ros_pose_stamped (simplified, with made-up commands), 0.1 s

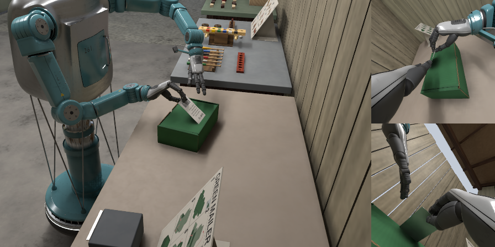R 536 -30 147, 90 -7 -43, 42 -4 91, 0, tips 16 43 123, 22 52 125, 5 53 125. L 535 142 123, 3 -4 -100, -52 85 -5, 30, tips 56 -103 75, 27 -143 97, 4 -153 102. Base. Camera 907 -1149 777, -26 81 -53, 95 32 3
right_pose: {position: {x: 0.5358, y: -0.0296, z: 0.1468}, orientation: {x: 0.620, y: 0.572, z: 0.365, w: 0.392}}
right_gripper: {position: 0.0000}
right_thumb: {thumb_x: 0.0161, thumb_y: 0.0432, thumb_z: 0.1229}
right_index: {index_x: 0.0221, index_y: 0.0522, index_z: 0.1248}
right_middle: {middle_x: 0.0051, middle_y: 0.0530, middle_z: 0.1250}
left_pose: {position: {x: 0.5354, y: 0.1420, z: 0.1231}, orientation: {x: -0.272, y: 0.962, z: -0.024, w: 0.007}}
left_gripper: {position: 0.0298}
left_thumb: {thumb_x: 0.0558, thumb_y: -0.1035, thumb_z: 0.0746}
left_index: {index_x: 0.0268, index_y: -0.1432, index_z: 0.0969}
left_middle: {middle_x: 0.0042, middle_y: -0.1534, middle_z: 0.1019}
base: {forward: 0.0000, left: 0.0000, turn_left: 0.000}

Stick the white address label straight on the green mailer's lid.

right_pose: {position: {x: 0.5233, y: -0.0290, z: 0.1248}, orientation: {x: 0.621, y: 0.573, z: 0.365, w: 0.392}}
right_thumb: {thumb_x: 0.0192, thumb_y: 0.0633, thumb_z: 0.1138}
right_index: {index_x: 0.0189, index_y: 0.0339, index_z: 0.1152}
right_middle: {middle_x: 0.0050, middle_y: 0.0420, middle_z: 0.1186}
left_pose: {position: {x: 0.5353, y: 0.1421, z: 0.1232}, orientation: {x: -0.272, y: 0.962, z: -0.024, w: 0.007}}
left_index: {index_x: 0.0266, index_y: -0.1424, index_z: 0.0978}
left_middle: {middle_x: 0.0041, middle_y: -0.1533, middle_z: 0.1020}
base: {forward: 0.0000, left: -0.0002, turn_left: 0.000}
